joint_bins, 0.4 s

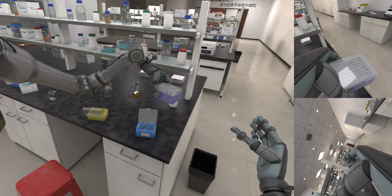R joints 52 7 35 126 -57 -5, 844 -14 364, -15 91 38, 99 16 0, 108, tips 18 -8 148, 25 119 149, 5 119 149, -15 119 145, -33 119 125. L joints 33 39 100 36 -88 54, 737 400 305, 16 -41 -90, -87 -49 6, 81, tips 18 -7 148, 25 -105 149, 4 -105 149, -15 -105 145, -33 -102 130. Torso joints 852. Camera 388 -292 669, 31 83 -47, 95 -32 4

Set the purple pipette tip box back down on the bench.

128 128 128 128 128 128 243 128 128 128 128 128 128 128 128 128 128 128 128 128 128 128 100 155 127 130 151 156 146 128 128 128 128 128 128 128 128 128 128 128 128 128 128 128 128
